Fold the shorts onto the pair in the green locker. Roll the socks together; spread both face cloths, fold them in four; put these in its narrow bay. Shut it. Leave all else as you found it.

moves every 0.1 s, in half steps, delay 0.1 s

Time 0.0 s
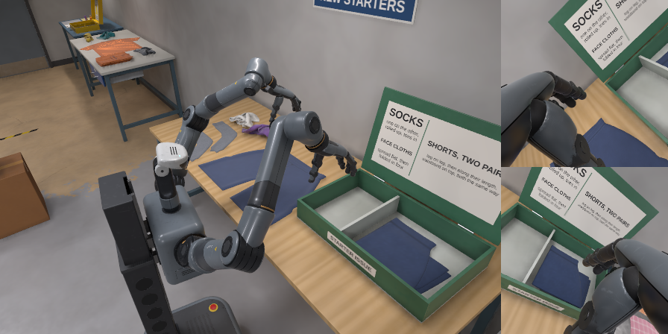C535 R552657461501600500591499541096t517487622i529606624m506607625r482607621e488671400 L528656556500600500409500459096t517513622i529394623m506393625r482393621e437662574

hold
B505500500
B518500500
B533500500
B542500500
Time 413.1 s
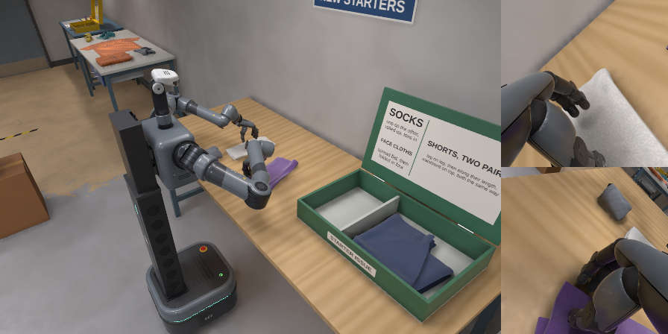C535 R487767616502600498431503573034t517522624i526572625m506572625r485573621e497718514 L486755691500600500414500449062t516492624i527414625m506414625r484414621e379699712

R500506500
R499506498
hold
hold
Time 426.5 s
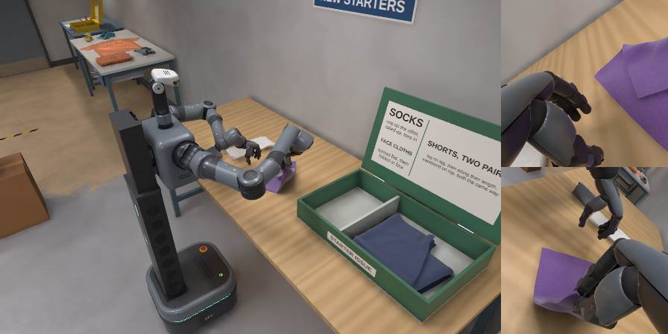C535 R529739587500600500442500581000t515534623i524549625m506547625r487548621e492694500 L491752627504600504437505422045t517484624i526423625m506422625r485422621e435703686

R510502494500508500500 L506508440502490499500t500496500i500503500e549458443
R511502491499508498500 L506510440502490499500t500499500i500501500m500502500r500502500e545460438
R512502492499508498500 L508510438499490498500t500496500i500503500e543458433
R510502494500508500500e499498498 L508512438499488498500t500499500i500501500m500502500r500502500e537456429
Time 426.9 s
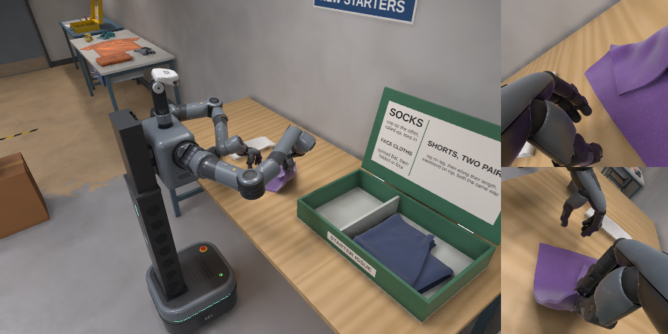C535 R532739586501600500446501584000t515534623i524549625m506547625r487548621e492693499 L492755614504600505444507418040t517481624i526425625m506425625r485424621e444694673

R509502495500506500500e496494498 L510522444502490499500e530458427
R506502495500506500500 L511530451500494500500e524468432
R505500496 L508526467500496500500m500501500e515486456
R502500499500502500500 L504518481499496498500e508500475
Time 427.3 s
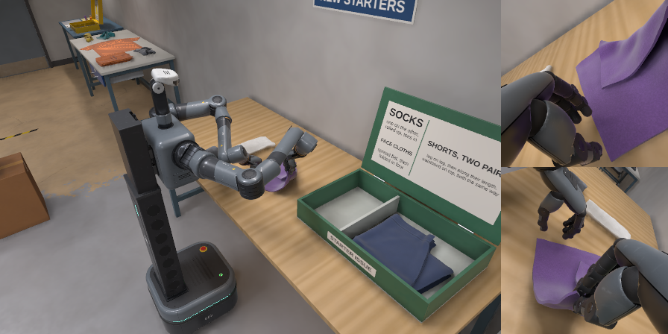C535 R534740584500600500450501587000t515535623i524549625m506547625r487548621e491692499 L494760602504600506449507414037t517480624i526427625m506426625r485426621e450688659

L502512490e504506489
R498502501 L500510494
R500500500 L502504496
hold
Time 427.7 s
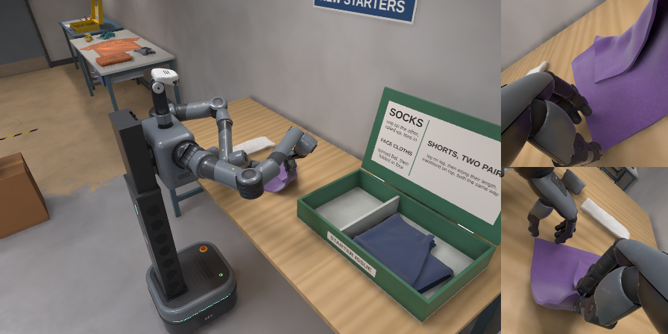C535 R534740584500600499451501587000t515535623i524549625m506547625r487548621e491692499 L495762600504600506451507413037t517480624i526427625m506427625r485426621e450689657

hold
hold
L503502497
L505504493501500502500
L505508490
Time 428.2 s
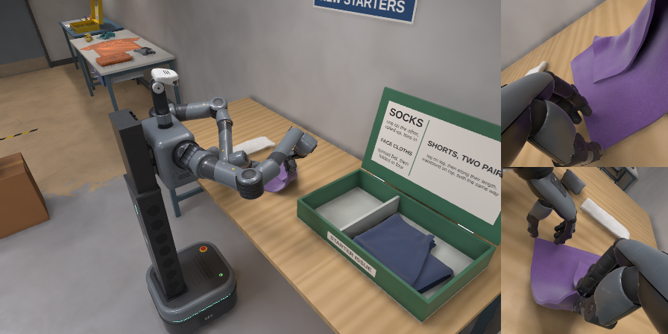C535 R534740584500600499451501587000t515535623i524549625m506547625r487548621e491692499 L495763600504600506451507413037t517480624i526427625m506427625r485426621e451689656

L507512489
L506518492
L505518493500502500500
L502514496
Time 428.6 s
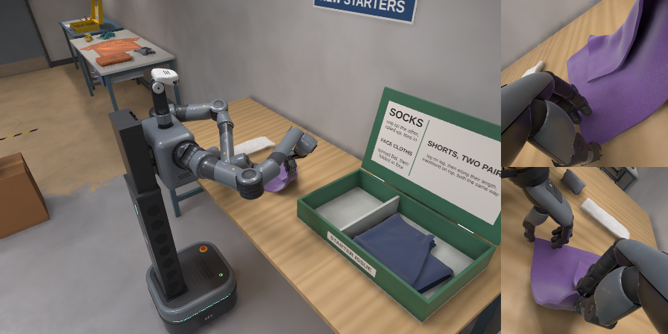C535 R534740584500600500451501587000t515535623i524549625m506547625r487548621e491692499 L497766598503600507450507413037t517480624i526427625m506427625r485426621e451691653

L499510498
L500506500
L500504500
hold
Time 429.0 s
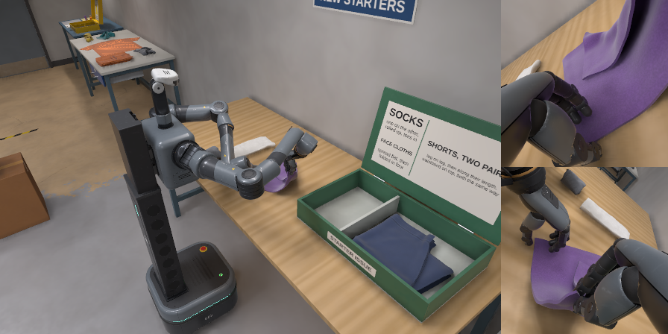C535 R534740584500600500451501587000t515535623i524549625m506547625r487548621e491692499 L497768597503600507450507414037t517480624i526427625m506427625r485426621e451692652

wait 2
L500500500
L500502500
L500506500
L498506501
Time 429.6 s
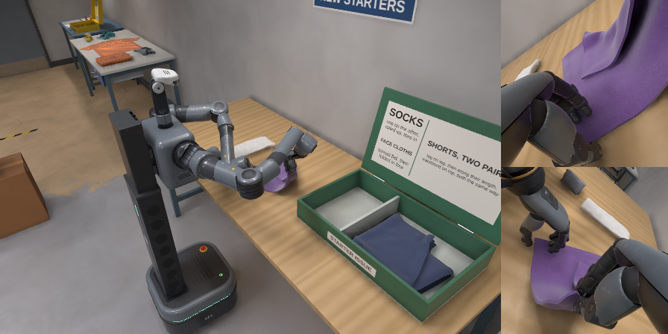C535 R534740584500600500451501587000t515535623i524549625m506547625r487548621e491692499 L497768597504600507450507414037t517480624i526427625m506427625r485426621e451692652

L500506503
hold
hold
hold
hold
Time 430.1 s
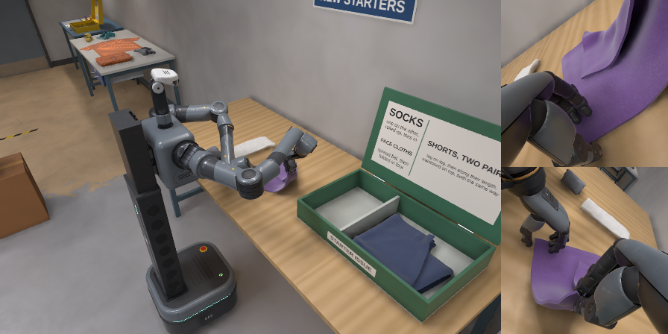C535 R534740584500600500451501587000t515535623i524549625m506547625r487548621e491692499 L497769597504600506450507414037t517480624i526427625m506427625r485426621e451693653

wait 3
Lt500498500i500502500m500501500r500505500
L500506500503500500500t500491498i500506499m500503499r501507500
L500506500504500499500t501480496i499511498m500506499
Lt503467489i499517495m500509497
L498504501503500497500t503470489i499517495m500510498r500503500
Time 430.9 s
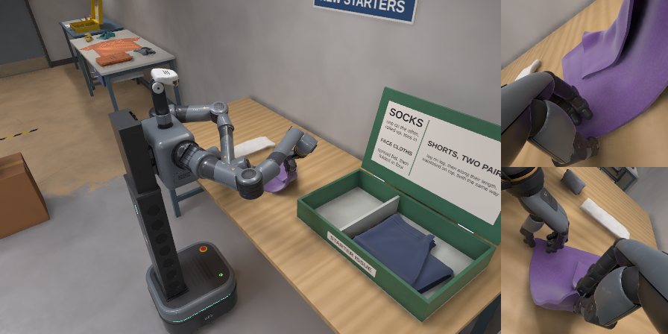C535 R534740584500600500451501587000t515535623i524549625m506547625r487548621e491692499 L497769597504600508450508414010t518461620i525438623m506433623r486433621e451693652

L498502501503500497500t503476488i499516494m500510497r500505500
L497502500503500497500t503480490i499516494m500508498r500505500
L500502500506500498500t503482491i499516494m500507498r500505500
L500504500506500498500t504480490i498518494m500507499r500504500
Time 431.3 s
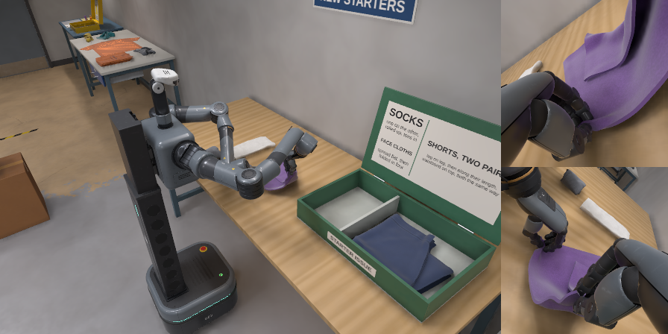C535 R534740584500600500451501587000t515535623i524549625m506547625r487548621e491692499 L497769597506599511450512414000t517454618i525439623m506440622r486438621e452693650

L500504500505500496500i498519493m500507498r500504500
L500504500505500496500t504478488i498520492m500508497r500503500
L500506500506500498500t504477487i498521491m500509497r500503500
Lt505476487
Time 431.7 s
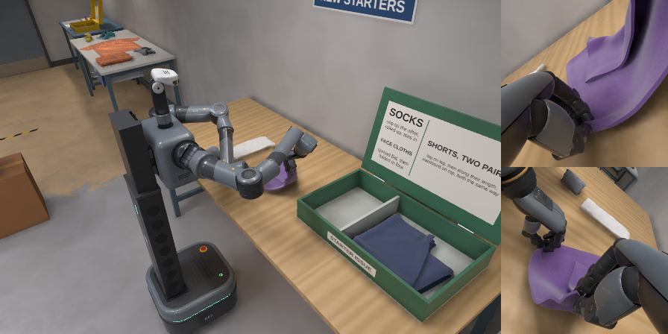C535 R534740584500600500451501587000t515535623i524549625m506547625r487548621e491692499 L497770597509599515450517415000t517454618i525440623m506441622r486442621e452693648

Lt505476487m500509497r500502500
Li498522491m500509497
L500506500t505475486r500502500
Lm500510496
Li498523490m500510496
Lt505474485r500501500
Lm500511496
Lt505473485r500501500
hold
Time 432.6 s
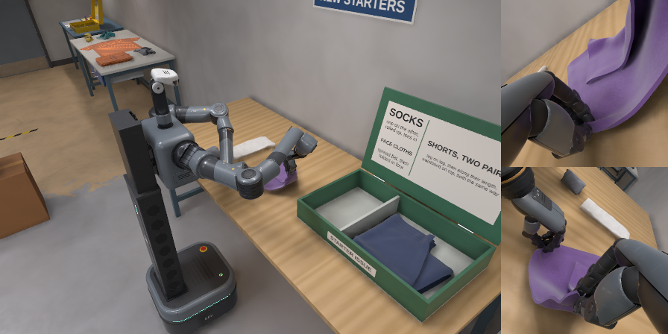C535 R534740584500600500451501587000t515535623i524549625m506547625r487548621e491692499 L497769597509598515450518415000t517454619i525441624m506442624r487446621e452693648

Li498524489r500501499
R500498500500502500500 L498502501t506473484m500511495r500501499
R501496502500504500500 L500494503497500503500r500501500
R501492502501506502500 L501480507495502504500t506472484
R500488500501508502500 L502466512493502504500r500501500
R498484501500508500500 L502458514493502504500m500512495
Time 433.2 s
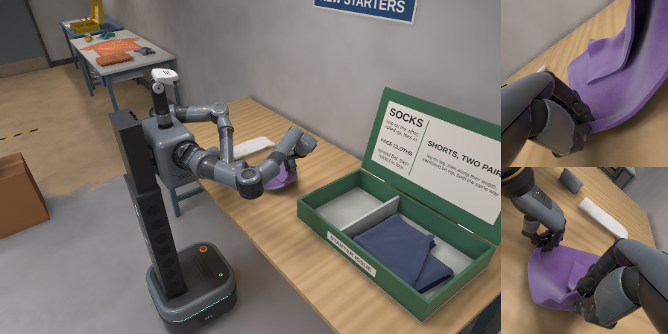C535 R534739585500600500454500589000t515535623i524549625m506547625r487548621e491691498 L497766598507599513449515415000t517454620i525441625m506442624r487447621e451691652

R498482501500508500500e500494497 L500456516495504504500e493466529
R500482503500510500500e495486494 L500456518497506503500i498525488e492450522
R498482501500510500500 L501458520497506503500r500501500e491448523
R498478501502510499500 L501460523497506503500e487462532
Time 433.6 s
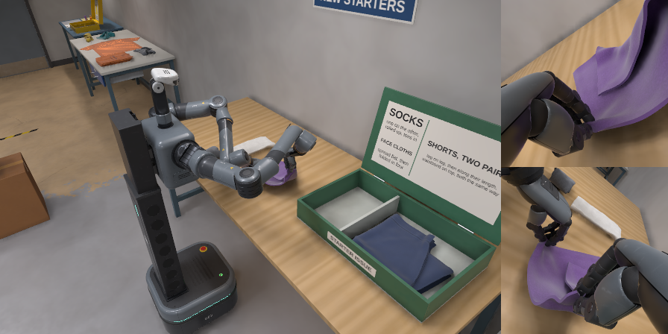C535 R534735585500600500460500592000t515535623i524549625m506547625r487548621e489688497 L497757602506599509446511416000t517454620i525441625m506443624r487448621e450682657

R497478503500510500500 L499462524497504503500t506471483e486470536
R497480503500510500500 L496464527497504503500
R500478503500508500500 L499462527497506503500
R500478503500508500500 L499464527497506503500
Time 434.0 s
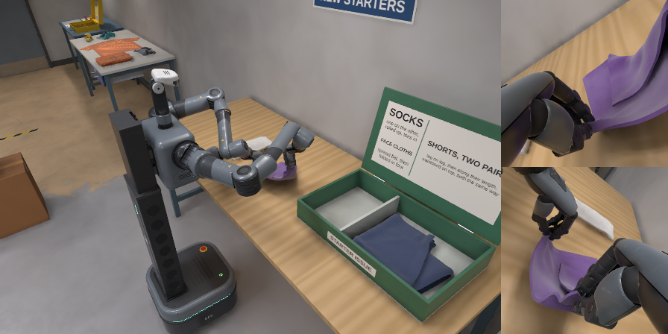C535 R533731585500600500466500594000t515535623i524549625m506547625r487548621e488686496 L497749607504600506443508418000t517454620i525441625m506443624r487449621e447676665

R500476503500510500500 L498464528497506503500
R497476503500510500500 L498464528497506503500
R497476503500510500500 L498464528497506503500
R497476503500508500500 L498462525497506503500
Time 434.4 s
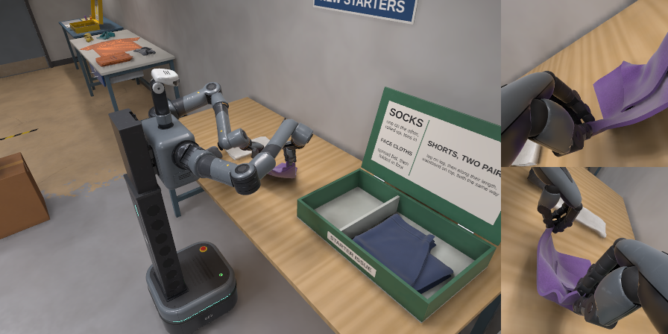C535 R533726586500600500473500596000t515535623i524549625m506548625r487548621e487683495 L497742613503600504439505421000t517454620i525441625m506443624r487449621e442673673

R497476503500508500500 L498462523
R498474504500510500500 L497460521498504501500
R498474504500510500500 L497460521498508501500e477476525
R497472503500510500500 L497460521498508501500
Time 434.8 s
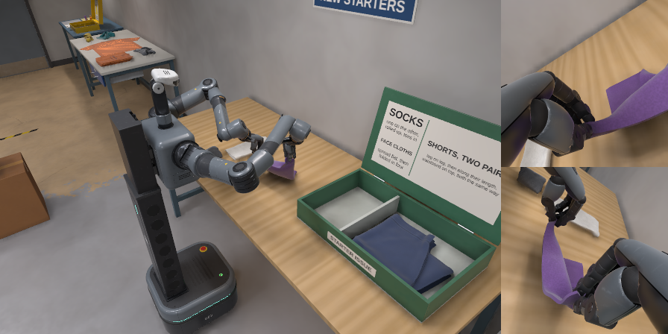C535 R533721587500600500480500598000t515535623i524549625m506548625r487548621e486681494 L496733618502600502436503423000t517454620i525441625m506443624r487449621e438669678

R495472504500510500500 L497460521500506503500
R495472504500510500500 L496460519501506502500
R497472505500510500500 L496458519500508500500
R497470505500510500500 L497460521498508501500
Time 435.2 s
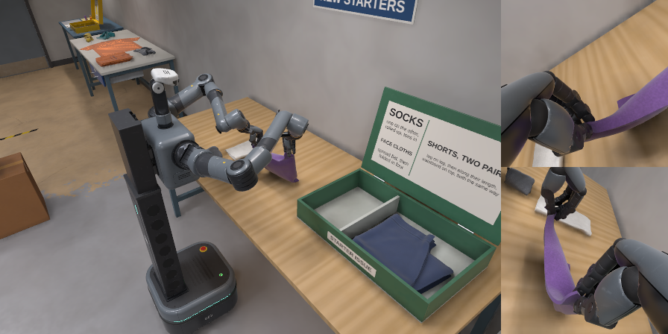C535 R532715587500600500487500599000t515535623i524549625m506548625r487548621e485678494 L496725622501600502432502427000t517454620i525441625m506443624r487449621e433665683

R495470504500510500500 L496460519498506501500
R495470504500508500500 L496458519498506501500
R495468504500508500500 L497458518500506500500
R494468505500510500500 L497458518500506500500
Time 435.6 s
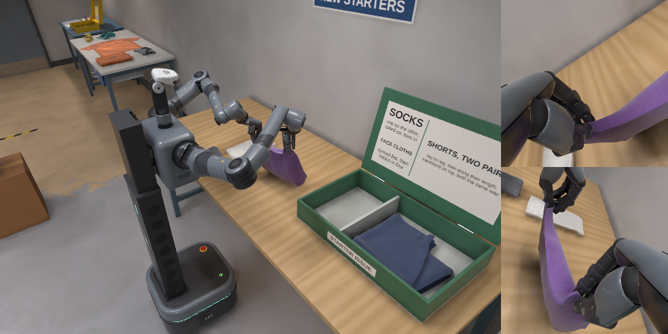C535 R531708588500600500494500600000t515535623i524549625m506548625r487548621e484676494 L495716626501600501428501430000t517454620i525441625m506443624r487449621e428662687

R494468505500510500500 L494458518498508501500e475484513
R494468505500510500500 L494458518500508503500e473480512
R494466505500510500500 L494458518501506502500
R495466504500510500500 L496458517500506500500
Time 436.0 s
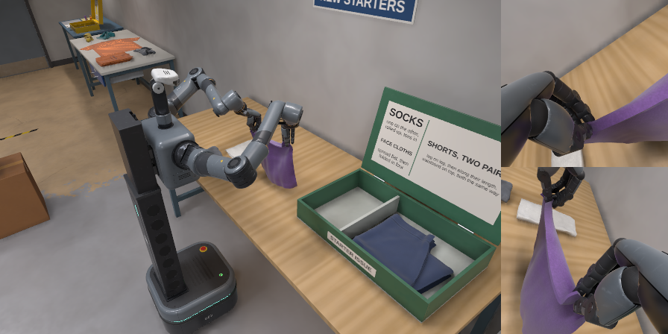C535 R529702590500600500501500600000t514535623i524549625m506548625r487548621e484675494 L494707630500600501425500434000t517454620i525441625m506443624r487449621e423659690

R497466505500510500500 L496458517498508501500
R497470505500508500500 L494464515498506501500
R497480503 L496474511500504500500
R498488501500504500500 L498486507
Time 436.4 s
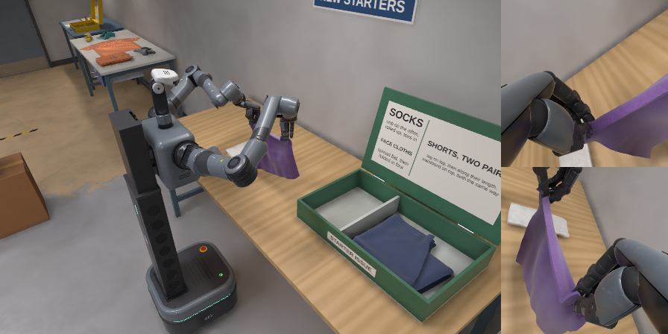C535 R528695591500600501507500600000t514535623i524549625m506548625r487548621e484675495 L493699633500600500422500438000t517454620i525441625m506443624r487449621e419657692

R500492500 L498492504
L498496504
R502498499
hold
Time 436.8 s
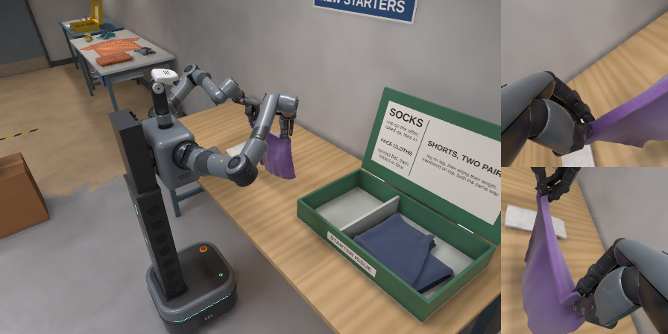C535 R528693591499600501509499600000t514535623i524549625m506548625r487548621e485675495 L493697633500600500421500439000t517454620i525441625m506443624r487449621e418657692

hold
hold
hold
hold
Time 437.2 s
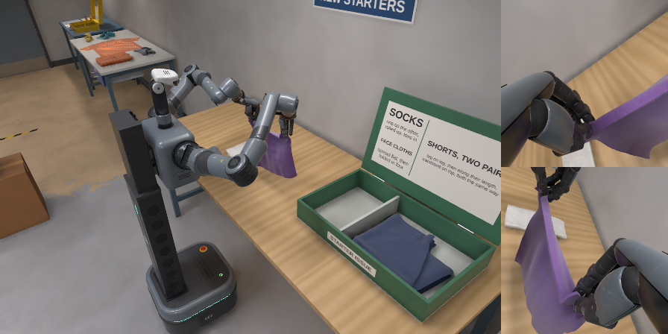C535 R528693591499600501509499600000t514535623i524549625m506548625r487548621e485675495 L493697633500600500421500438000t517454620i525441625m506443624r487449621e418657692

hold
hold
hold
hold
